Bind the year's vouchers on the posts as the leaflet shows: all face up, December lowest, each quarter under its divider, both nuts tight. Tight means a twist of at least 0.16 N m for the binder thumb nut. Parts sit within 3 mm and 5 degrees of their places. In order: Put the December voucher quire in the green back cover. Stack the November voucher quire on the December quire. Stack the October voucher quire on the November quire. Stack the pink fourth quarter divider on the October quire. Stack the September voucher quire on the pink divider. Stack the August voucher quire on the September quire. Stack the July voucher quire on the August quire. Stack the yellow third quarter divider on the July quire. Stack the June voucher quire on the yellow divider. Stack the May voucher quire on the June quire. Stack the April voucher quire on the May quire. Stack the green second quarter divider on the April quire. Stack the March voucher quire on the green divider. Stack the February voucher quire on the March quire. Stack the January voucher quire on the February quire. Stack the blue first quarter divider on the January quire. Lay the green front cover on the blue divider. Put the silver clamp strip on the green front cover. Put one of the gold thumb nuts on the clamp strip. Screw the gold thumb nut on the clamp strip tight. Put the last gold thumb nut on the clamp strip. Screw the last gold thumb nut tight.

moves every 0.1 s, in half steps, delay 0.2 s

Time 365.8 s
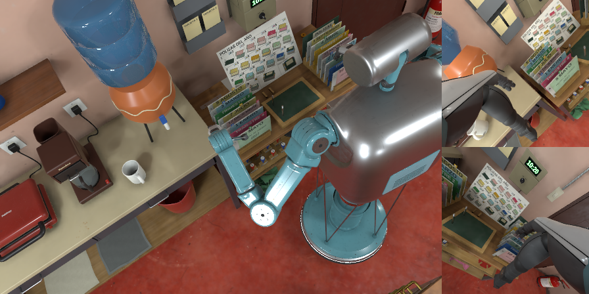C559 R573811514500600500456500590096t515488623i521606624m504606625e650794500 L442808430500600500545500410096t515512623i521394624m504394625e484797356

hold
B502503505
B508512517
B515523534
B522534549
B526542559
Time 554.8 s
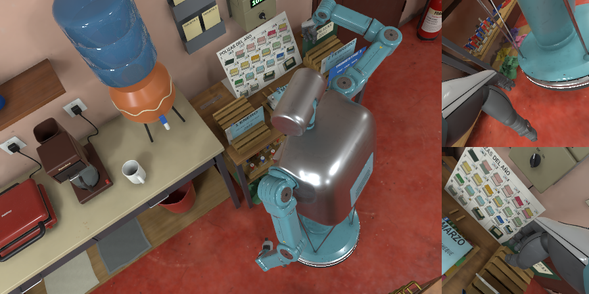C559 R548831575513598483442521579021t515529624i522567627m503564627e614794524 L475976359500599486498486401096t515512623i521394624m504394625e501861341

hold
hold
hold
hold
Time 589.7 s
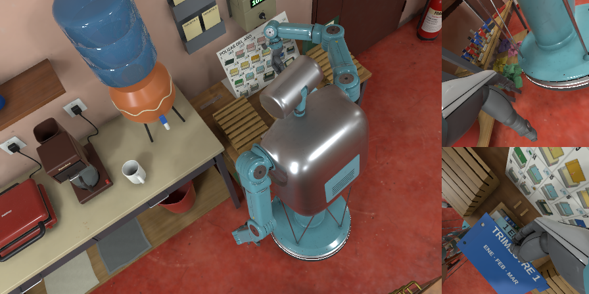C559 R512854544549543425464589528000t518552618i521563627m504561626e564804546 L455976386496599486473486405096t515512623i521394624m504394625e476861362

hold
hold
hold
R500504500
R500510500
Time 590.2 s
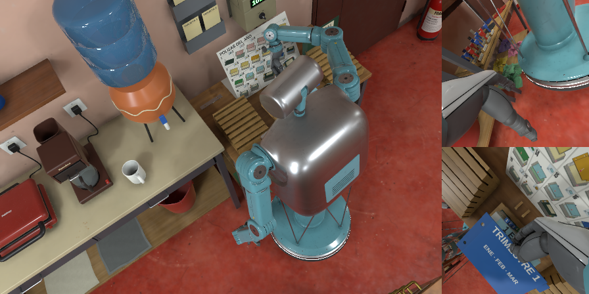C559 R512858544549544424463589527000t518552618i521563627m504561626e564806546 L455976386496599487473486405096t515512623i521394624m504394625e476861362

R500516500502500500500
R500518500
R500518500
R500518500502500500500
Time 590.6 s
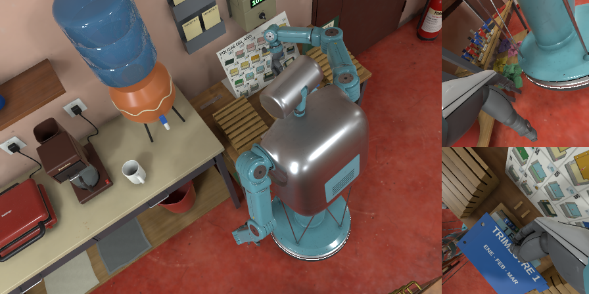C559 R512860544549544425463589528000t518552618i521563627m504561626e564807546 L455976386496599487473486405096t515512623i521394624m504394625e476861362

R500518500
R500518500
R500518500
R498518498
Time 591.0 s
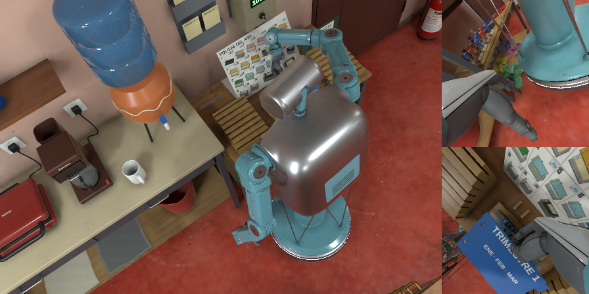C559 R512864544549545425463588529000t518552618i521563627m504561626e563809546 L455976386496599487473486405096t515512623i521394624m504394625e476861362

R500514498
R500510500
R500506502
hold
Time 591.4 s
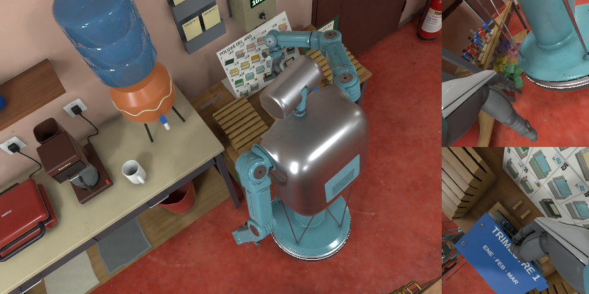C559 R512867544549545425463588529000t518552618i521563627m504561626e563810545 L455976386496599487473486405096t515512623i521394624m504394625e476861362

hold
hold
Rt500495501i500499500m500499500
Rt501495501i500499500m500499500
Rt501495500i500499500m500499500
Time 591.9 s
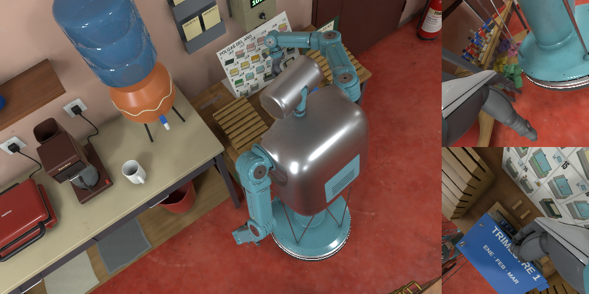C559 R512868544549545425463588529000t518552618i521563627m504561626e562811545 L455976386496599487473486405096t515512623i521394624m504394625e476861362

Rt501495501
Rt499494501i500501500m500501500
Rt498493502
Rt497493502
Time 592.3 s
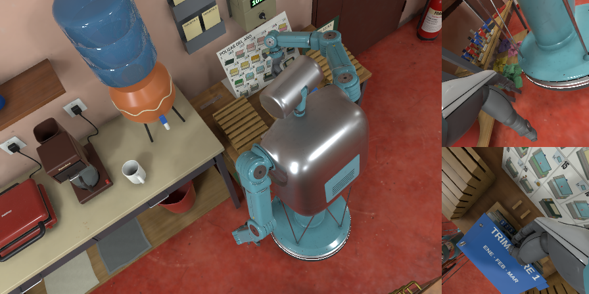C559 R512868544549545425463588529000t519546619i521563627m504561626e562811545 L455976386496599487473486405096t515512623i521394624m504394625e476861362

Rt498494501
Ri500499500m500499500
hold
hold
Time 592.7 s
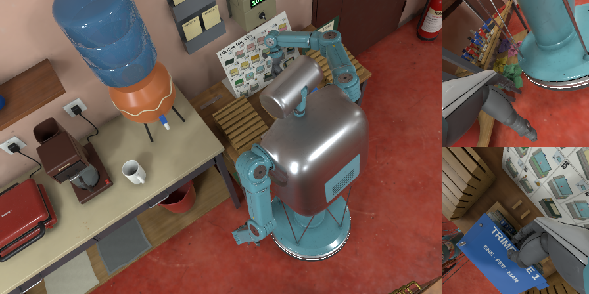C559 R512868544549545425463588529010t516538621i521564627m504562627e562811545 L455976386496599487473486405096t515512623i521394624m504394625e476861362

R502500498507498505500
R502500498515498511500
R500500500519500512500
R497502506519502512500
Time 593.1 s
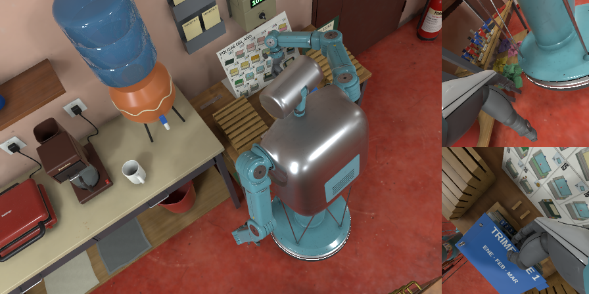C559 R512868544548549427461586532011t516537621i521563627m504561627e564810545 L455976386496599487473486405096t515512623i521394624m504394625e476861362

R491502513515500511500
R489498515513500509500
R489476515515500511500e514478505
R492450517519500514500
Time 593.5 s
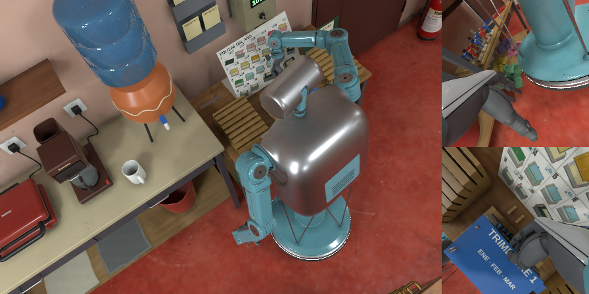C559 R511869546544561434454578542011t516537621i521563627m504561627e569809545 L455976386496599487473486405096t515512623i521394624m504394625e476861362

R503424516519504508500t499497502
R518410516516508503500t499496502
R532410521512510495500t499496502
R543416530507510491500t499496502
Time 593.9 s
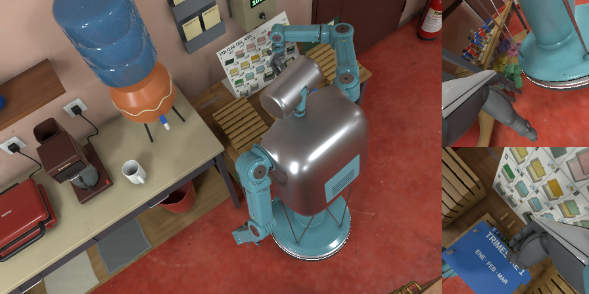C559 R510857550538572442450569553012t515535622i521563627m504561627e574803546 L455976386496599487473486405096t515512623i521394624m504394625e476861361

R546424544510510495500
R548434558514508501500t499498501
R548446568519504506500
R549454574521502510500e545476488
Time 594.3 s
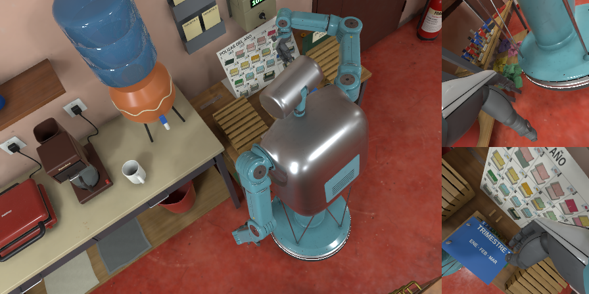C559 R519840557536576446456565562017t514530624i521563627m504561627e580796546 L455976386496599487473486405096t515512623i521394624m504394625e476861361

R549460578523502514500
R548462580524500516500
R548464580524498516500
R548464580524500516500
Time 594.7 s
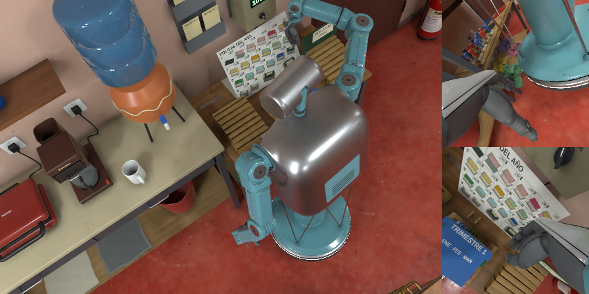C559 R529831574527586458453550572018t514529624i521563627m504561627e589791544 L455976385496599487473486405096t515512623i521394624m504394625e476861362

R547466578526500516500
R547466578526500516500
R549466578526500516500
R551470576528500518500
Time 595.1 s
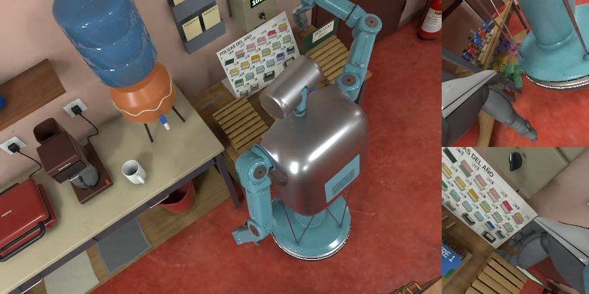C559 R539824591517595474447531579018t514529624i521563627m504561627e596790541 L455976386496599487473486405096t515512623i521394624m504394625e476861362

R556476563530500519500
R559486547530500519500
R556500519530500519500
R550512495530500519500
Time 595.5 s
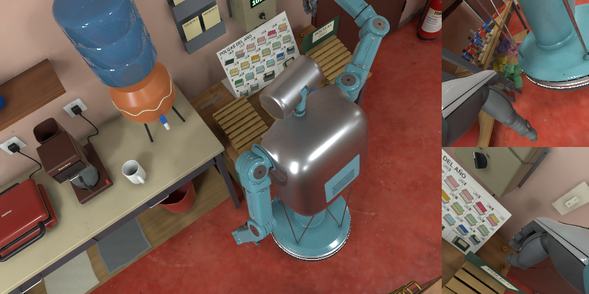C559 R550818607504600494445507583017t514529624i521563627m504561627e603790538 L455976386496599487473486405096t515512623i521394624m504394625e476861362

R541514482526500516500
R528512481517500512500
R515510489509500507500
hold
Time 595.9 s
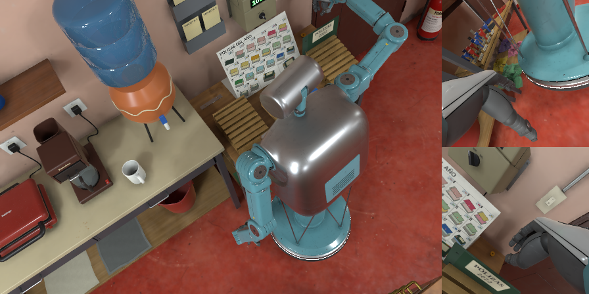C559 R559820607492599514445484582017t514529624i521563627m504561627e618792526 L455976386496599487473486405096t515512623i521394624m504394625e476861362

hold
hold
hold
R502516498504500504500t501504500i500495499m500497499
R504534496507500505500t501506500i500495498
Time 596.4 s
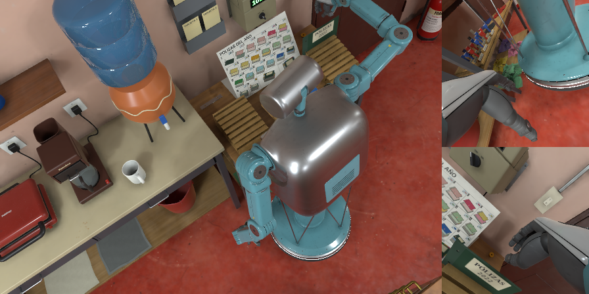C559 R560821606490598516446481582017t514529624i521563627m504561627e622792523 L455976386496599487473486405096t515512623i521394624m504394625e476861362

R507544493509500505500t501502499i500495498
R505544493511500507500t501505498i500495498m500497498
R505542493509500507500t500501500i500499500m500499500
R505538493507500505500t501505499i500498499m500498499e513506487
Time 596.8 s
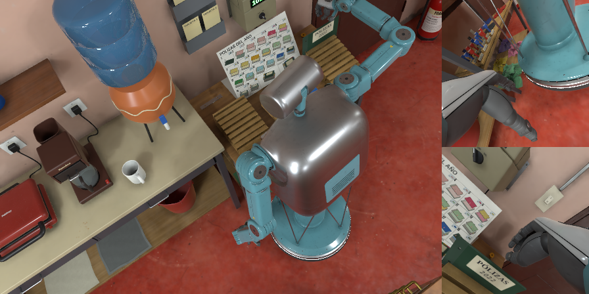C559 R561826605487597520446476581009t515534624i521558625m504558626e625791520 L455976386496599487473486405096t515512623i521394624m504394625e476861362

R502534496504500504500t501510497i499495498m500497499
R502530500t501513496i499493497m500496498
R500528500t501507498i500496499m500498499
R500524500t499493503i501505502m500504502
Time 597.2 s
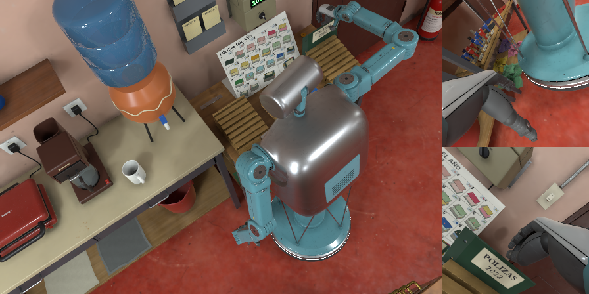C559 R561834604483595526448469579000t516539623i521554624m504555624e627792517 L455976386496599487473486405096t515512623i521394624m504394625e476861361

R500522500
R500520500i500504501m500503501
R500518500
R500516500
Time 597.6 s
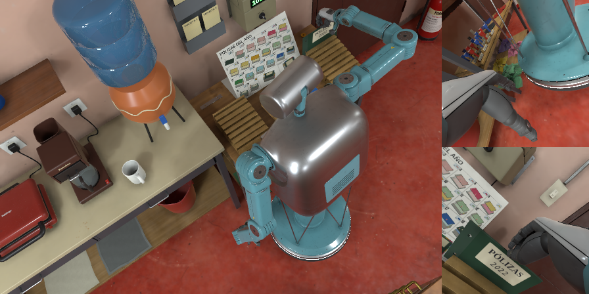C559 R561840604483595526448469579004t515538624i521556625m504557625e627792517 L455976386496599487473486405096t515512623i521394624m504394625e476861361

R502512498
R504510496
hold
hold
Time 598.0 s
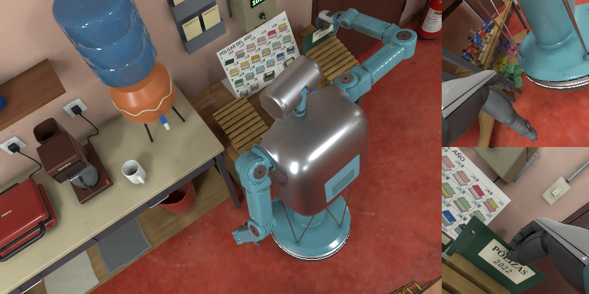C559 R561843604483595526448469579007t515536625i521558625m504557625e627792517 L455976386496599486473486405096t515512623i521394624m504394625e476861361

R500500500
hold
Rt502511497
Rt504519493
Rt504519492
Rt504518491
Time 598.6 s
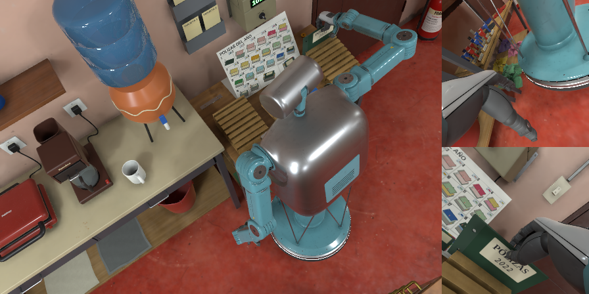C559 R562844604483595526448469579005t515538624i521558625m504558625e627792517 L455976386496599487473486405096t515512623i521394624m504394625e476861361

Rt504518490
Rt503517490
Rt503517490
Rt503517489
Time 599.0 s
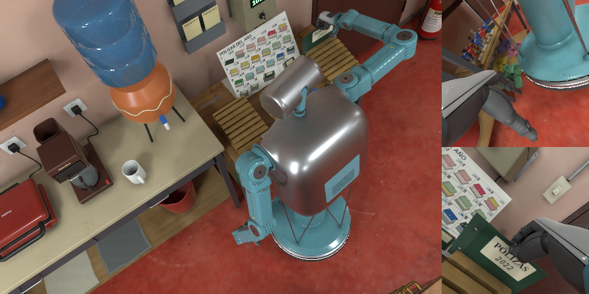C559 R562844604483595526448469579000t518549620i521562626m504562627e627792517 L455976386496599487473486405096t515512623i521394624m504394625e476861361

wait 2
R502486496
R503472492
R503452492
R502440498
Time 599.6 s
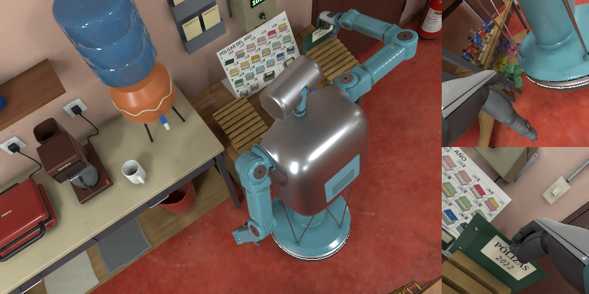C559 R562842603483595526448469579000t518552618i522564627m504564627e628792516 L455976386496599486473486405096t515512623i521394624m504394625e476861361

R495428509493500495500
R486424519485500489500
R475428530476500484500
R469434537472502480500
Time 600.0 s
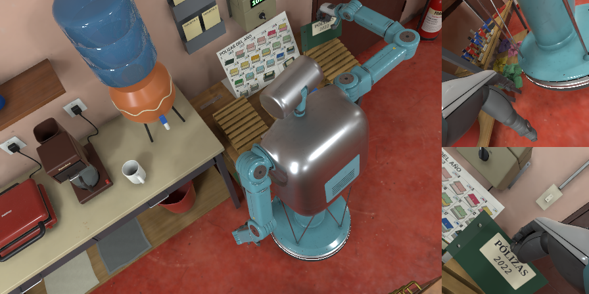C559 R562829604485596523447473580000t519554616i522566627m504563627e628791516 L455976386496599487473486405096t515512623i521394624m504394625e476861361

R465438539470502479500t501511493i500491498m500495498
R465440537470500479500e387476583
R464446527470500479500
R463452515470500479500
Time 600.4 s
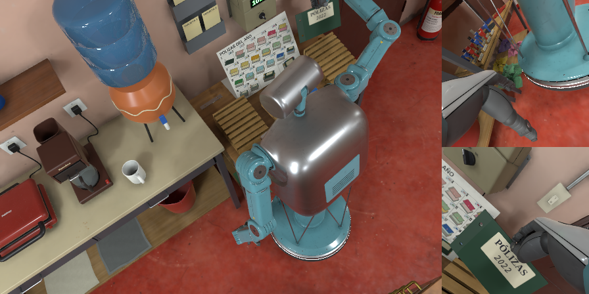C559 R556816610498600502445497584000t519554616i522566627m504563627e613792532 L455976386496599486473486405096t515512623i521394624m504394625e476861361

R461470490470500477500
R459486468470500477500
R461506443472502478500
R461522425474502480500
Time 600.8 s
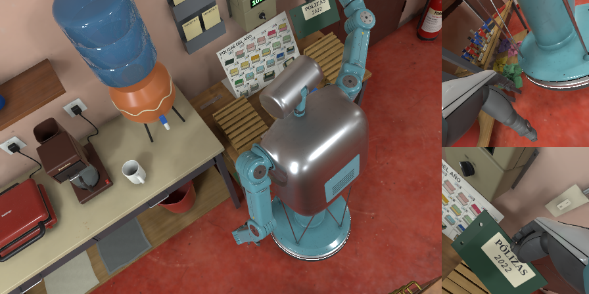C559 R549807610513597479446524581000t519554616i522566627m504563627e589784543 L455976386496599486473486405096t515512623i521394624m504394625e476861361

R462530415476500482500
R460532413474500484500
R460532413474500484500e494510503
R460530413474500484500e492500503
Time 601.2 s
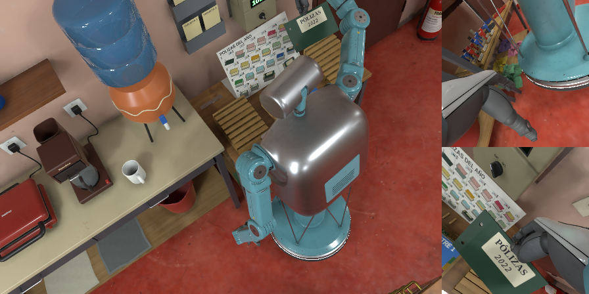C559 R541811593526589462451546574000t519554616i522566627m504563627e584784545 L455976386496599486473486405096t515512623i521394624m504394625e476861361

R462532411474500482500e492494501
R460532413474502482500e486490501
R460532413472502484500e480480502
R460536415472500484500e476488502
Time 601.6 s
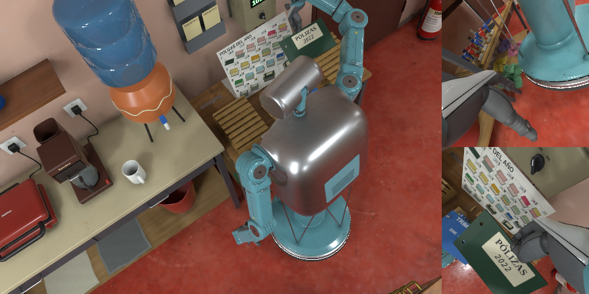C559 R533817574536577447458564564000t519554616i522566627m504563627e583785545 L455976386496599487473486405096t515512623i521394624m504394625e476862361

R459548421473500486500e467506507
R456562432471500487500
R455574446471500489500
R456584458471500493500
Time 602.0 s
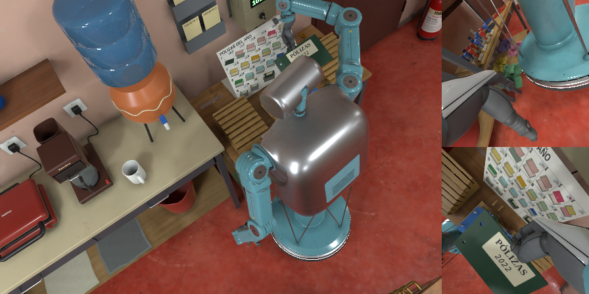C559 R524826557544560434466580550000t519554616i522566627m504563627e578783546 L455976386496599487473486405096t515512623i521394624m504394625e476861362

R457590468471498495500
R459590474473498494500
R468584479478498496500
R479572486486500497500e461538494
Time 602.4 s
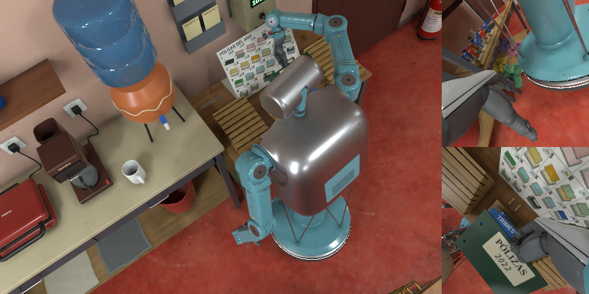C559 R515843548548542423471590531000t519554616i522566627m504563627e566793547 L455976386496599486473486405096t515512623i521394624m504394625e476861361

R489554493494500499500e476522496
R496534498
R500516500500500500500
hold
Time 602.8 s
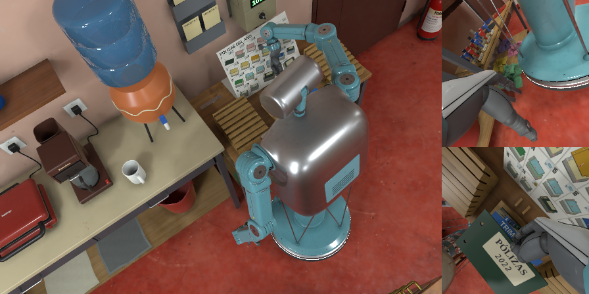C559 R511856545550534420473593522000t519554616i522566627m504563627e557801546 L455976386496599486473486405096t515512623i521394624m504394625e476861361

hold
hold
R500504500500498504500
R502508500503498508500
R502512502505496510500
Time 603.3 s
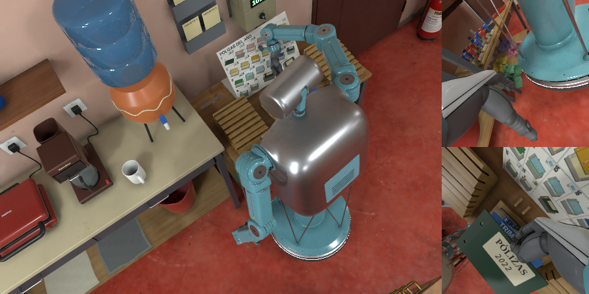C559 R511858545549534420472593523000t519554616i522566627m504563627e557802546 L455976386496599486473486405096t515512623i521394624m504394625e476861361

R502514502505494512500
R502516500503496512500
R502518500501498508500
R500518500500498504500
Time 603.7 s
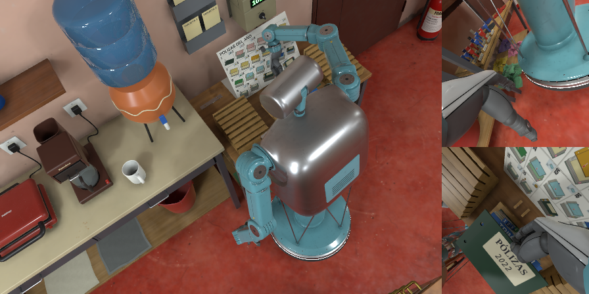C559 R512860545549540423465591524000t519554616i522566627m504563627e560802546 L455976386496599487473486405096t515512623i521394624m504394625e476861361

R500518500
R500516500
R500516500
R500514500
